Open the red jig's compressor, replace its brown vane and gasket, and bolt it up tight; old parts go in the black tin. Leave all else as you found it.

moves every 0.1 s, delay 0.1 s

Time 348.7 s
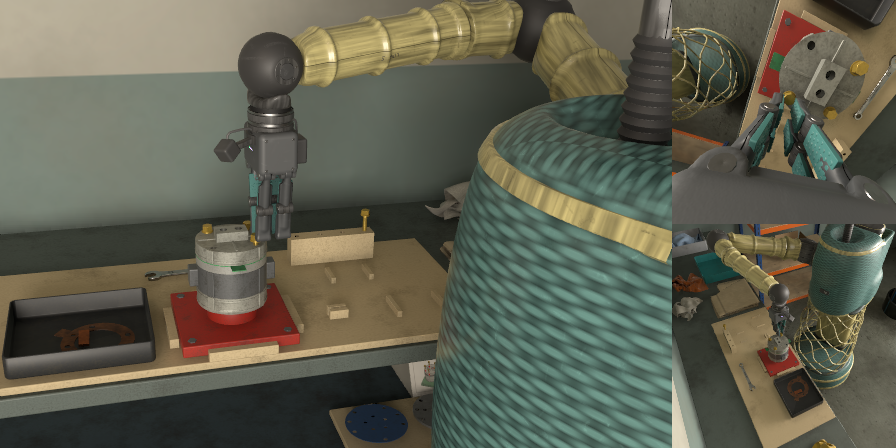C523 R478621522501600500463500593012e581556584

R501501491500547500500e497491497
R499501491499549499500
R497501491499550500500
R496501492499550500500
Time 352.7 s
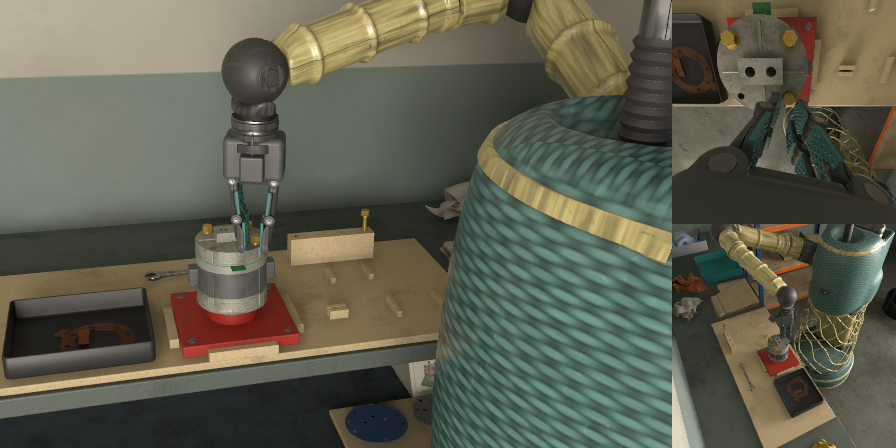C523 R474621515500600500600500509022e575539577

R507500504500449500500e509518509
R507501505501450500500e508516507
R506500506501451500500e507514506
R504500508501451499500e505515506
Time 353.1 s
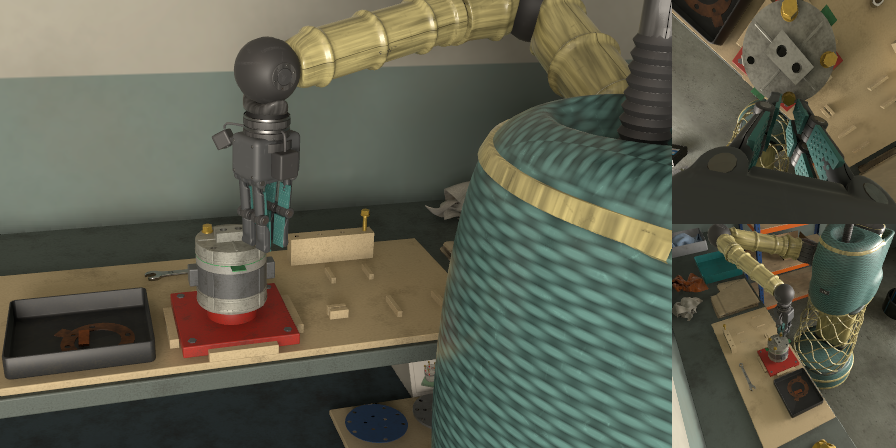C523 R477621517499600500564501577019e579547581

R503500509500451499500e505516506
R501501509500451500500e505515505
R499500508500452500488e502513504
R500500503501480500500
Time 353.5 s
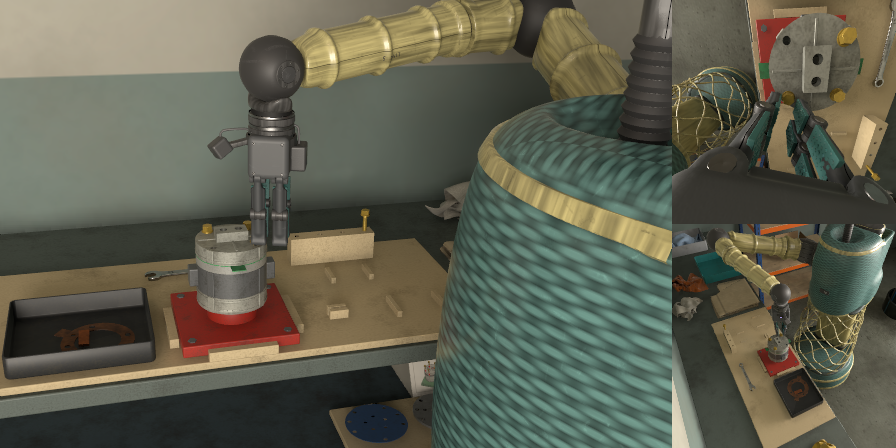C523 R478621521500600499495501600019e581554584

R500500496500521500500
R500500492500543500500
R499500491500549500500e495487495
R497500491499550500500e494488495
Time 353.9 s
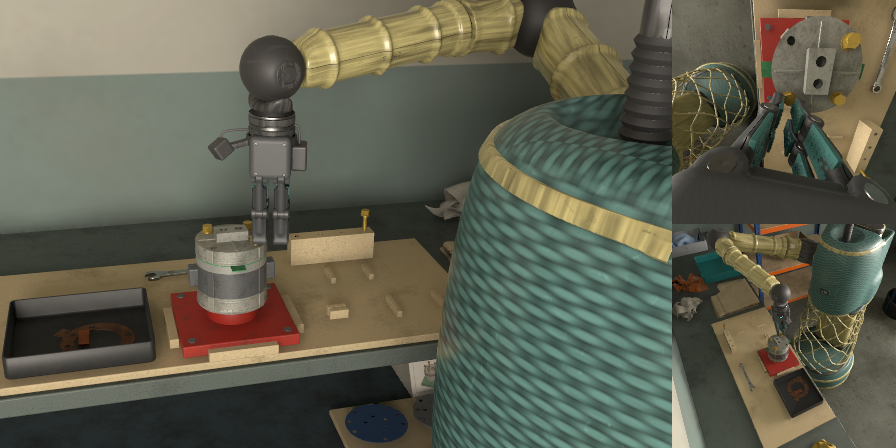C523 R478621520500600500507500600012e581552583

R496500492499549500500e493486494
R494500493499548500500e492485493
R493500494499549500500e492485493
R492500495500551500500e492485493
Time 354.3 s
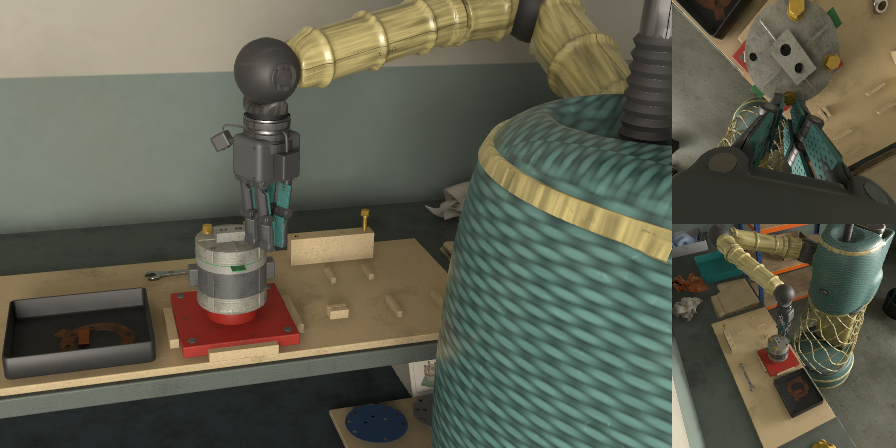C523 R476621516500600500573500568012e578546581

R491500496500551500500e492484492
R491500498500551500500e493484492
R491500500500546501510
R498500499500512501507
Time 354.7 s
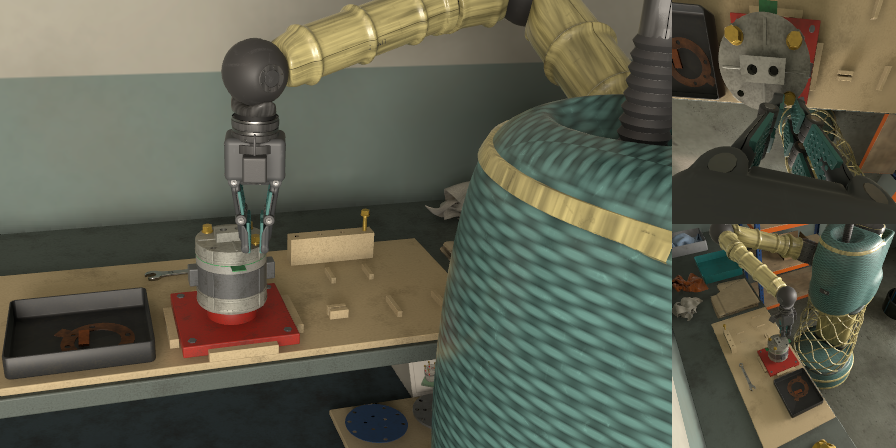C523 R473621515500600500600500497012e574539577

R506500499500472500500
R509500501500453500500e508518510
R509499502500449500500e509520510
R508500503500449500500e509518509
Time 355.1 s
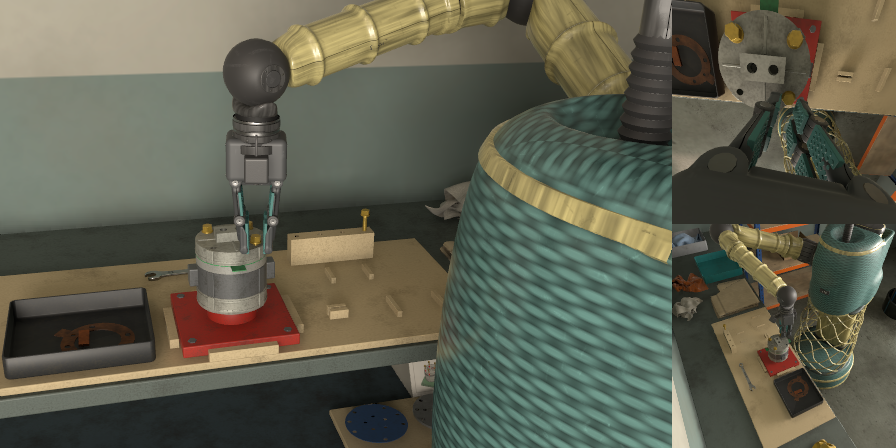C523 R474621515500600500598500518019e575541578

R507500505501450500500e509516508
R507500507501451500500e508515507
R506500507500451500500e508515506
R503500508500451500500e507515506
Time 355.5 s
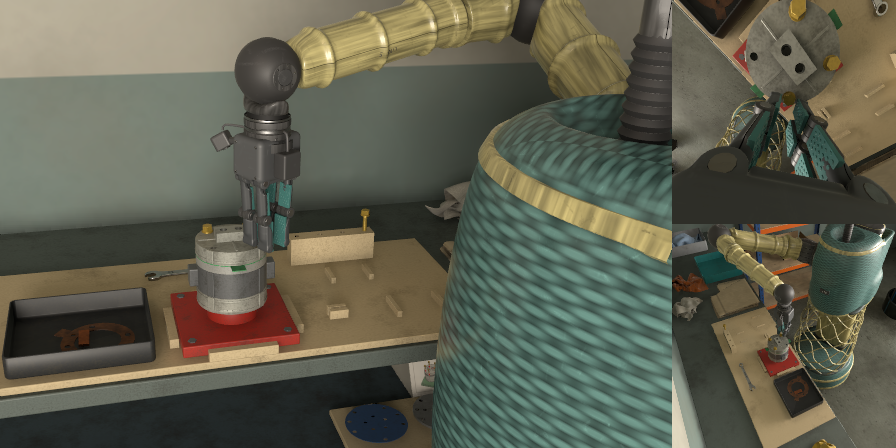C523 R477621517500600500558500582019e579548582

R501500509501451500500e504514505
R500500509501451499500e503513505
R499500506500461499488e500511503
R500500500500497500500e500501500
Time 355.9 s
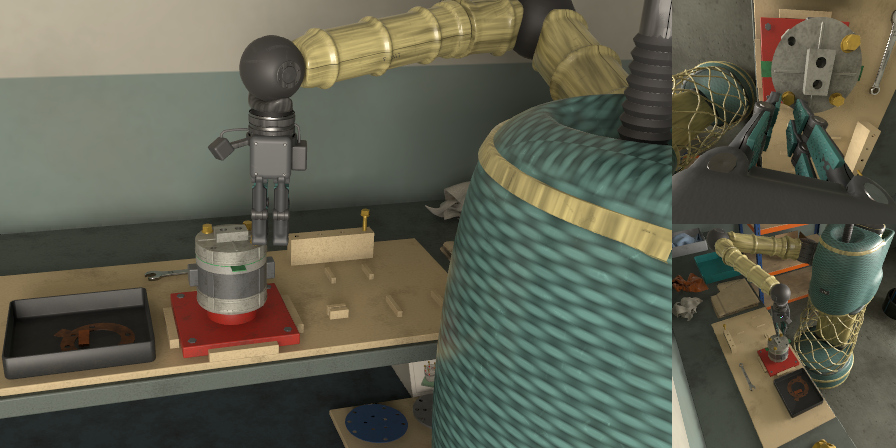C523 R478621521500600500487500599019e581555584

R500500494500533500500e498491497
R500500491500548500500e498486496
R498500491500550500500e496485495
R497499491499549500500e494485494
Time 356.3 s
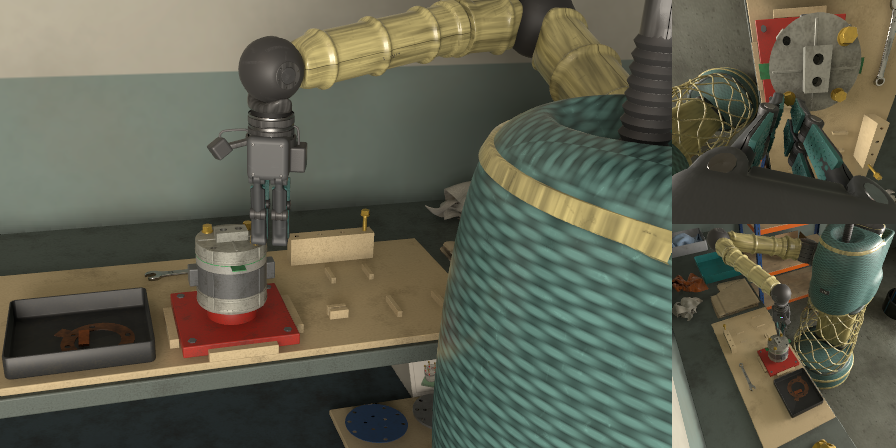C523 R478621519500600500515500599012e580552583

R495499492499550500500e493485494
R494500493500550500500e492485493
R492500494500550500500e491484492
R491499495499551501500e492484492
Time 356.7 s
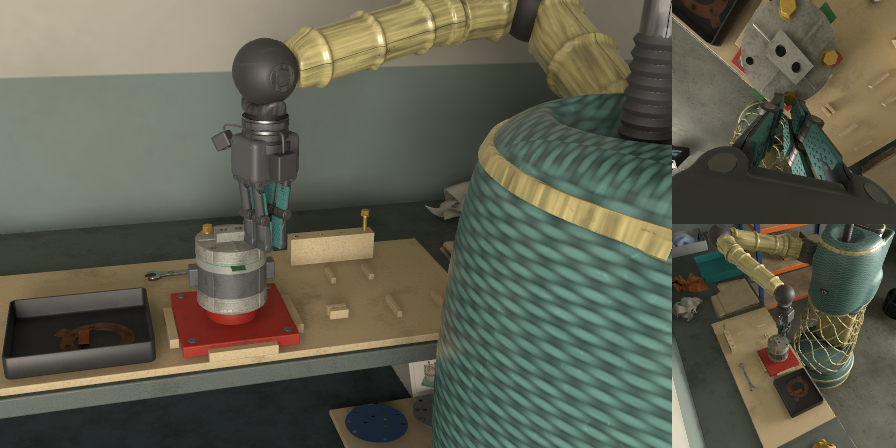C523 R476621516500600500579500561012e577546580

R491500497499552501500e493484492
R491500499500550500500e493484492
R494500500500534500500
R498500500500513501500
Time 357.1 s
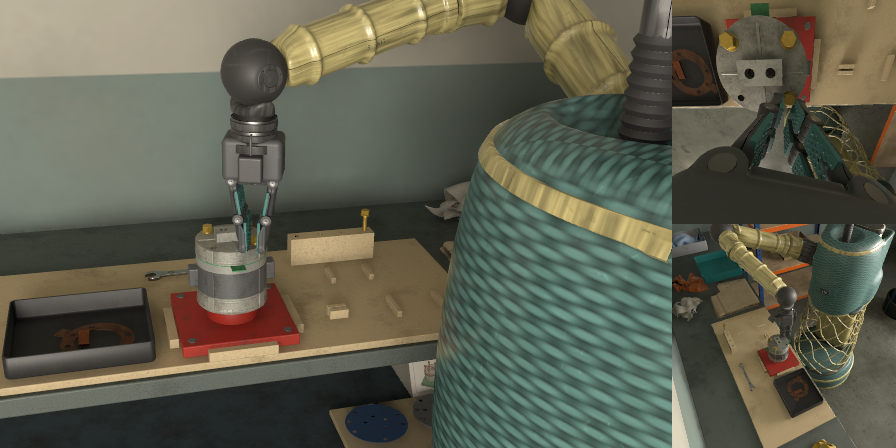C523 R472621515500600500599500488012e573539577

hold
R500500499500500500500
R500500499500499500510
R503500499500482500507
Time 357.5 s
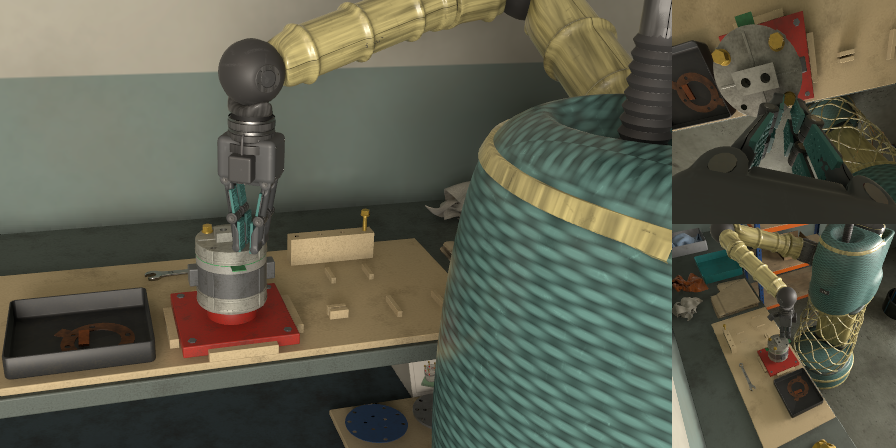C523 R472621515500600500597500477012e573537576

R507500499500461500500
R509500501500451500500e508517509
R509499503501449500500e508519509
R509500504501449500500e508518508
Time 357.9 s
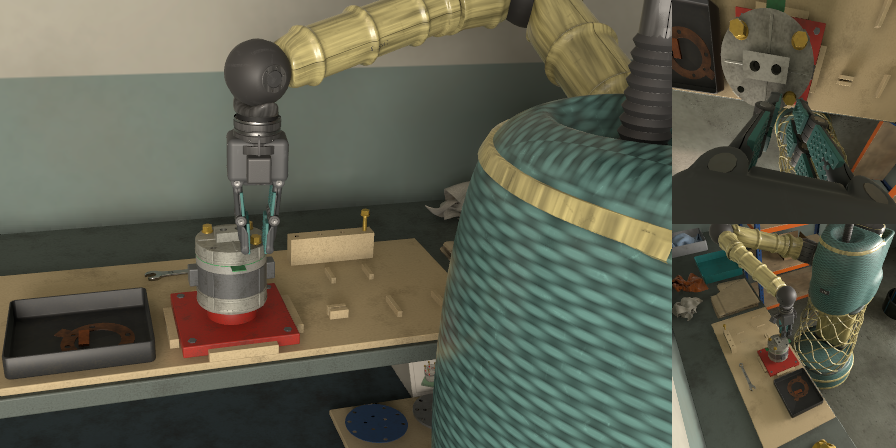C523 R474621515500600499597501525019e576542578

R507500505500450500500e510516508
R506500506500451500500e508516507
R505500508501450500500e506516506
R503500509501450500500e506516506
